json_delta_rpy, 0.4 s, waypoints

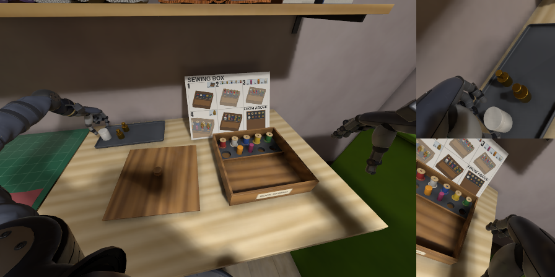R 494 -225 1036, 0 0 -100, 94 34 0, 96, tips 15 -12 123, 21 106 124, 4 106 125, -13 107 122, -28 104 102. L 483 704 869, 0 0 -100, -100 -8 0, 35, tips 15 -13 124, 15 -81 126, 6 -44 74, -10 -40 66, -22 -39 60. Base. Head 20 42. Camera 129 29 1306, 70 25 -67, 34 -94 0

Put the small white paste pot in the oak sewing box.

{"right": {"position": {"x": 0.0, "y": -0.3, "z": 0.1}}, "left": {"position": {"x": 0.2, "y": -0.3, "z": -25.4}, "rotation": {"roll": 0.2, "pitch": -0.1, "yaw": 0.0}, "thumb": {"thumb_x": 0.2, "thumb_y": -0.4, "thumb_z": 0.0}, "index": {"index_x": 0.0, "index_y": -0.2, "index_z": 0.0}, "middle": {"middle_x": 0.0, "middle_y": 0.0, "middle_z": 0.1}, "ring": {"ring_x": 0.0, "ring_y": -0.1, "ring_z": 0.1}, "little": {"little_x": 0.2, "little_y": 0.0, "little_z": 0.0}}, "head": {"pan": 0.0, "tilt": 0.1}}
